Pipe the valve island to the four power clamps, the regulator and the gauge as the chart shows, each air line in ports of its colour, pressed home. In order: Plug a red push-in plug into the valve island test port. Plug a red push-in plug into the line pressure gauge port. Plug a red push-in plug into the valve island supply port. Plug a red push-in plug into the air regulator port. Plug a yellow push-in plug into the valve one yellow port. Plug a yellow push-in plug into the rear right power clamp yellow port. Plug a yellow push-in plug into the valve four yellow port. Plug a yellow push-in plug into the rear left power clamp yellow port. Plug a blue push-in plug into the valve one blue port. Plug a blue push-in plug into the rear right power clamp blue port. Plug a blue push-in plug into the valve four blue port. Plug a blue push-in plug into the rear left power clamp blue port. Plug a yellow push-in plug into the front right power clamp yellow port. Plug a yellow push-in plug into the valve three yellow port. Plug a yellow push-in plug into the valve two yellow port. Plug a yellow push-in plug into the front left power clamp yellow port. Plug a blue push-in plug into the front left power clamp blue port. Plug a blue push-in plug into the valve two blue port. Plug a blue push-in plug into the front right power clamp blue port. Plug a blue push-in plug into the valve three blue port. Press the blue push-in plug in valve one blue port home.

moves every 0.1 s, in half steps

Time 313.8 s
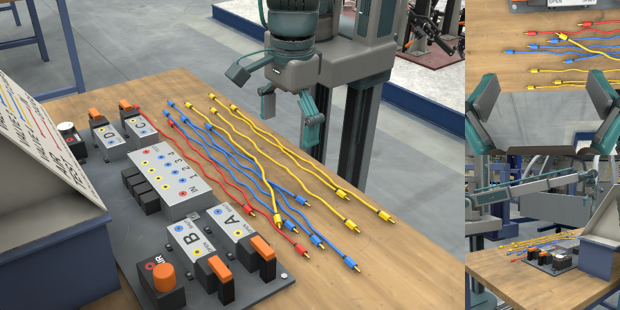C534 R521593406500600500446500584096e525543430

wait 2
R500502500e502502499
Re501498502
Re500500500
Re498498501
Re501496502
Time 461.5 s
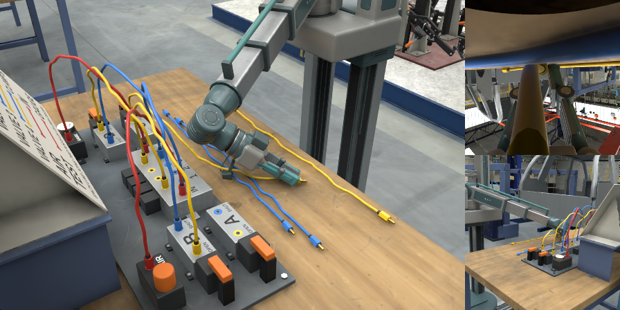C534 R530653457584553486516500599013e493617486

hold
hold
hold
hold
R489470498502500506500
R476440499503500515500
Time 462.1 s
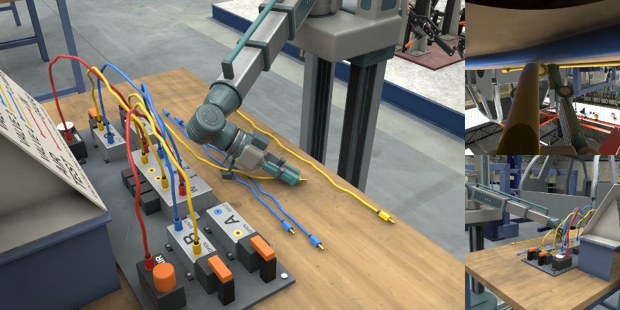C534 R530653457584553487516500599012e493616486

R454408499505500530500
R436396501507496543500
R422402501507492555500
R416416502507486562500
R412436505507482565500
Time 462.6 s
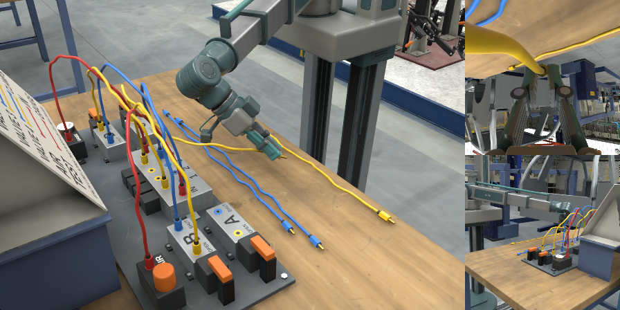C534 R517634457565576492512501599012e492589484

R413450506506480568500
R412460507504478569500
R413464509501478568500
R413466509500478569500
R412470507497478569500
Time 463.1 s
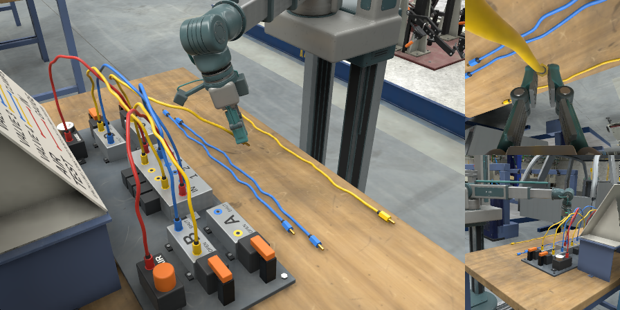C534 R502626458528596500499501600012e497570481

R403480506495480570500
R393492501493480569500
R377508491493482569500
R368524484492484568500
R360536476490488566500
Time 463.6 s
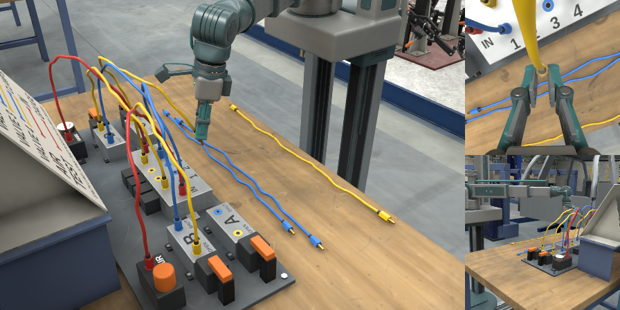C534 R478624458477597496484501599012e501569483

R364546474489490560500
R384552475491492549500
R411552481492496536500
R445540488495498522500
hold
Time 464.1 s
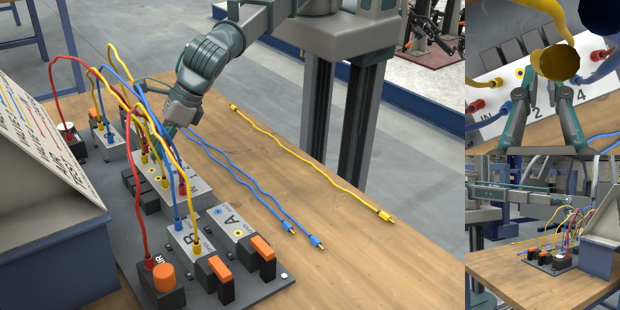C534 R456633454449585489480500598012e496583483

hold
hold
hold
hold
hold
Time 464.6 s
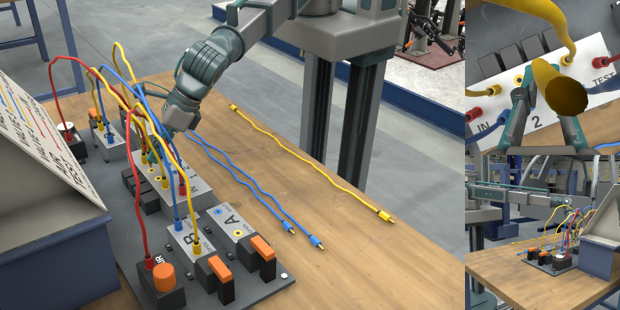C534 R455634454447584488479501598012e496585483

hold
R502506499501498502500
R501512497
R501518497
R499520498
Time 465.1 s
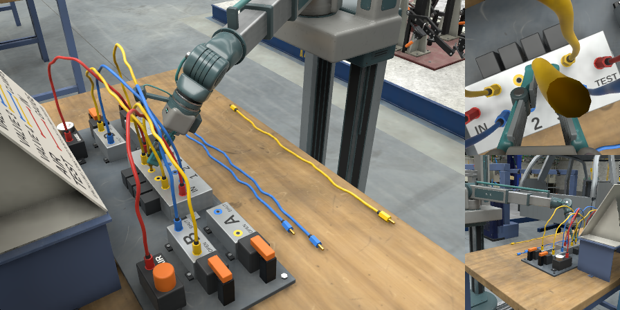C534 R455636453446584488478500598012e496586483

R500522500
R500522500
R500528500
R500530500
hold
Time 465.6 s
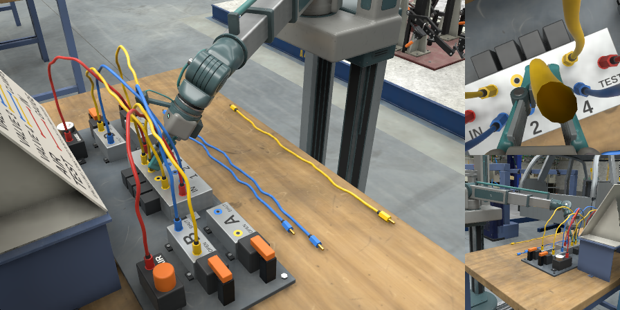C534 R455639454445583488478500598012e496589483

hold
R499506498
R499500498
hold
R500498500
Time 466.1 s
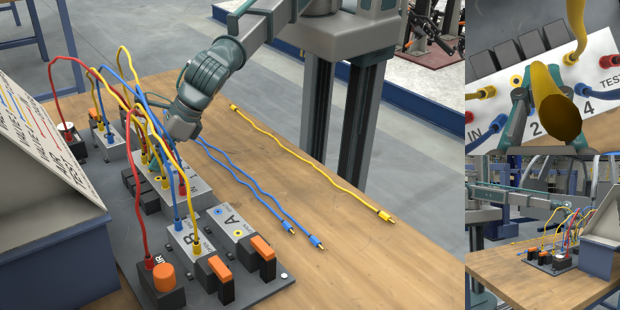C534 R455640453446583488478500598012e496590483

hold
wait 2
R500498500500500500510
R500498500500500500508
hold
R500500500
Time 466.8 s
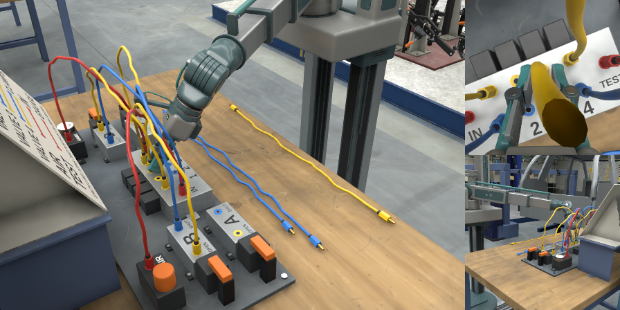C534 R455639453446584488478500598020e496589482

R503500501
R519490504501500497500
R542478509502500492500
R566468514505500478500
R583464518507500467505
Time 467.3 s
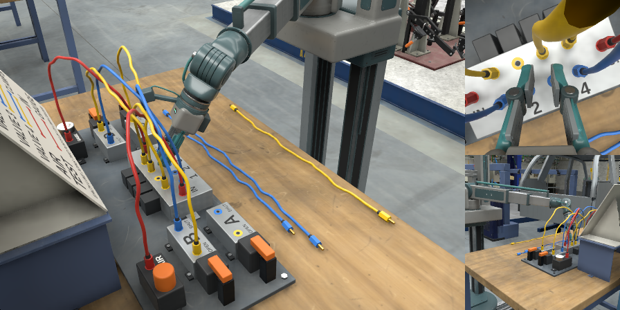C534 R462636455452587489478500598020e499586483

R592466521512500452500
R595470522514500441500
R595472522514500434500
R594472523515498431500
R590474532516490432500
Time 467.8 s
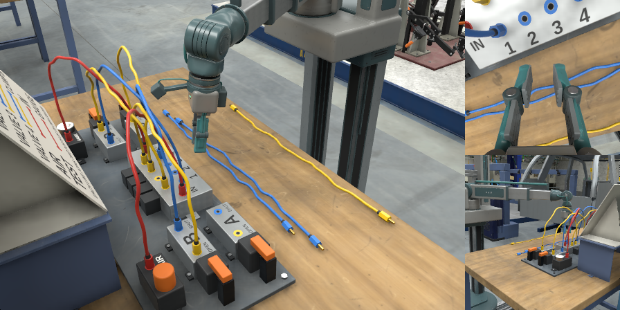C534 R481630460491600498478500598025e497574483

R582476545517480439500
R562480562516464451500
R541484578514450462500
R526488588511440473500
R518492593510434479500
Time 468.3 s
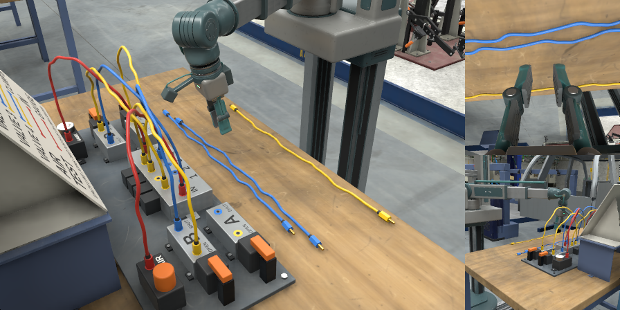C534 R491626473518598511450500587025e492571488

R516492594511432483500
R516492594513432487500
R516492594511432491500
R516494594508432495500
R516498594507432496500
